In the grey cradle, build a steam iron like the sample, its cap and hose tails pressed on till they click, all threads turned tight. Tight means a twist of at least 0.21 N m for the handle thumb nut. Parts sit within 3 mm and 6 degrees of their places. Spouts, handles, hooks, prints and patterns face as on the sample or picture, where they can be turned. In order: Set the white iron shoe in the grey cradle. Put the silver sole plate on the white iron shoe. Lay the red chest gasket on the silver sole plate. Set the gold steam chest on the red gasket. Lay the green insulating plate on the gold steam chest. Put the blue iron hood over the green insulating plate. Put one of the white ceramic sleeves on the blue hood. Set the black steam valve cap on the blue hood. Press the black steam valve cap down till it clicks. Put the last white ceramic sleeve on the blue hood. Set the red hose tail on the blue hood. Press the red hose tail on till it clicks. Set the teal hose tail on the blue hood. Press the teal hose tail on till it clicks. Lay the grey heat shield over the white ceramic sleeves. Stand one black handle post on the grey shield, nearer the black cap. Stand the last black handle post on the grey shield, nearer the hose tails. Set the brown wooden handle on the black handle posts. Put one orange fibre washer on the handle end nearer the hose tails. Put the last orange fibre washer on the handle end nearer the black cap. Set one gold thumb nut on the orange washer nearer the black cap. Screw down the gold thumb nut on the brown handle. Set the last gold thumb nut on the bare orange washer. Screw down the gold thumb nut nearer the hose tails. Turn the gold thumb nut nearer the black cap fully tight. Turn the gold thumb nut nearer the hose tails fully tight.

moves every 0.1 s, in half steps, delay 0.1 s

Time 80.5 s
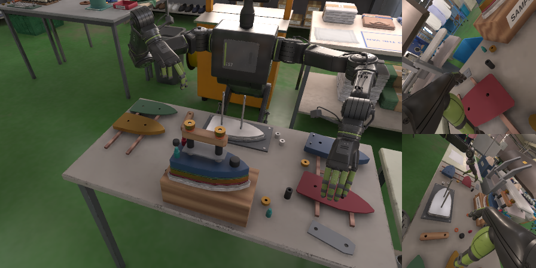C540 R472611459503600502572499431096t515489623i524605624m506605625r490540566l478539559e432615522 L596652376511599490555503584096t515523616i521383617m504382619r487382615l472386595e643603467

hold
hold
L499498503
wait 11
L499510503t500498501i500501500r500502501l500502501
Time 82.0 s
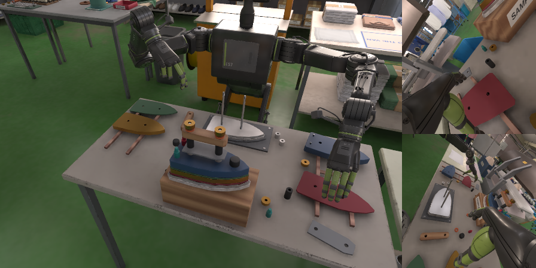C540 R472611459503600502572499431096t515489623i524605624m506605625r490540566l478539559e432615522 L596652375511599490555503584096t515523616i521383617m504382619r487382615l472386595e643603467

L499524503t500496502i500502501m500502501
L501536502501500502500t500500501i500502502e499510498
L500536500t500499501i500499500m500501500e496506498
L499532503t500493503i500503501m500502501e498512497
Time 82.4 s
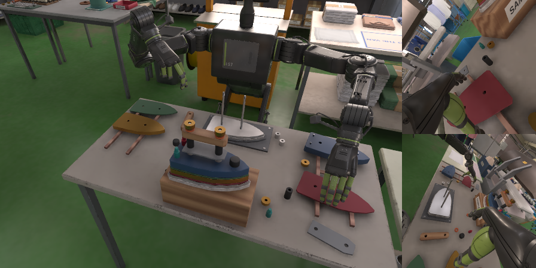C540 R472611459503600502572499431096t515489623i524605624m506605625r490540566l478539559e432615522 L597659375510599490555503584096t515521618i521384618m504384619r488384616l472388596e643604466

L499524503t500499500i500502501m500500501e500512500
L499512503t500495502i500505503m500502501
L499504503t500504498i500499500m501500500
Lm501500500
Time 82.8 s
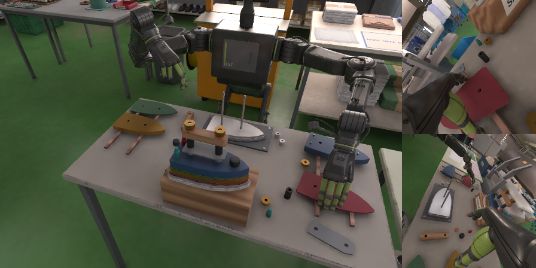C540 R472611459503600502572499430096t515489623i524605624m506605625r490540566l478539559e432615522 L596663375510599490555503584096t515517620i521387620m504385620r488384616l472388596e643606466

Lm500499500
hold
Li501499500
hold
Li501500500
hold
hold
Li501501500
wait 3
Li500502501
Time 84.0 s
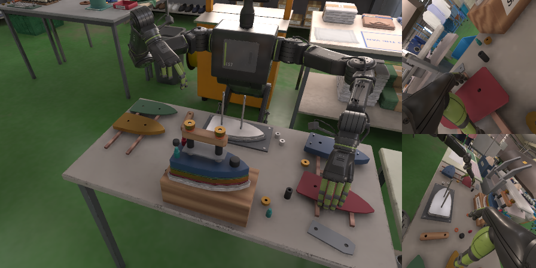C540 R472611459503600502572499431096t515489623i524605624m506605625r490540566l478539559e432615522 L596663375510599490555503584096t515521618i521385618m504384620r488384616l472388596e643606466

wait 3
Lt500500501m500502501l500503503
Lt500489506i500511506m500512505r500510506l500511508
Lm500512505
Lt500487505i500513506m500511503r500511504l500510506
Lt500498501i500504502m500498500r500505501l500501501
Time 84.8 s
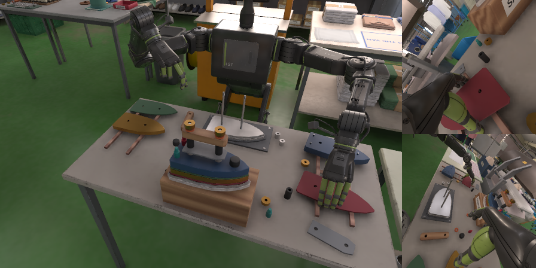C540 R472611459503600502572499431096t515489623i524605624m506605625r490540566l478539559e432615522 L596663375509599489555504584096t515512623i521389622m504395625r488393621l472398603e643606466

Lt500494502i500506502m500499500r500503500l500500501
Lt500488503i500509503m500502501
Lt500482504i500512504m500505501
Lt500485503m500506501r500502500
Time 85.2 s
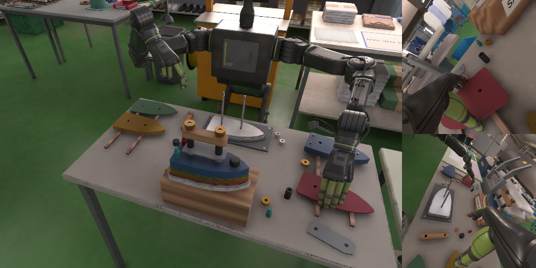C540 R472611459503600502572499430096t515489623i524605624m506605625r490540566l478539559e432615522 L596663375509599489555504584096t515508624i520391622m504393625r488396621l472400605e643606466

Lt500485503i500513505m500509502r500504501l499500500
hold
Lm500509501l500499500
Lr500501500
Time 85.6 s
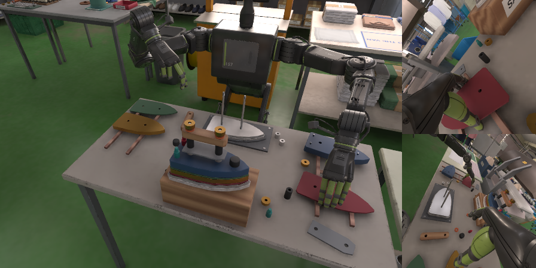C540 R472611459503600502572499431096t515489623i524605624m506605625r490540566l478539559e432615522 L596662375509599489555504584096t515507624i520392623m504393625r487399622l472401605e643606466

hold
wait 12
Lt499484503i501511504m501508501
hold
hold
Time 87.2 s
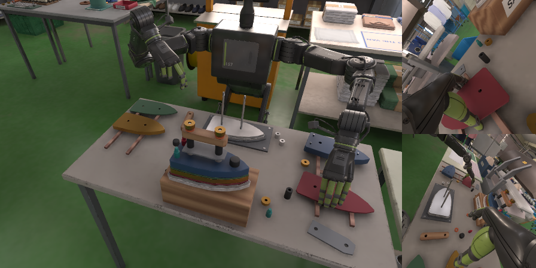C540 R472611459503600502572499431096t515489623i524605624m506605625r490540566l478539559e432615522 L596662375509599489555504584096t515507624i520392623m504394625r487399622l472400604e643606466

L501488502
L498466504500500500500
L490438506
L479422515499498498500t501489501i500506501r500502500l500501501
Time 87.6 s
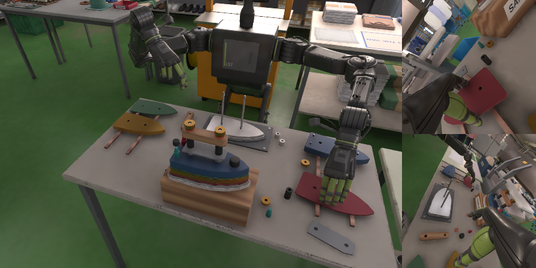C540 R472611459503600502572499431096t515489623i524605624m506605625r490540566l478539559e432615522 L596658375509599489554504584080t514496627i521402627m505400626r487399622l472400604e643605466

L453422530t501494500i500503501m499502500e492460502
L433430544500496500500t501513497i500494498m499500499e489458502
L421440551500494500500i500493497e484460500
L433458544500494500500i500495498
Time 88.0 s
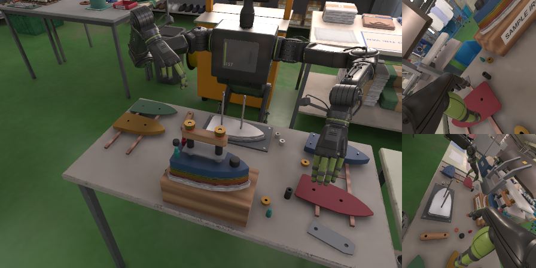C540 R472611459503600502572499431096t515489623i524605624m506605625r490540566l478539559e432615522 L585643382510599489552504585078t515496626i521404627m504402626r488401622l472402606e642598467

L466480525i500497499
Li500501500
Li500501500
hold
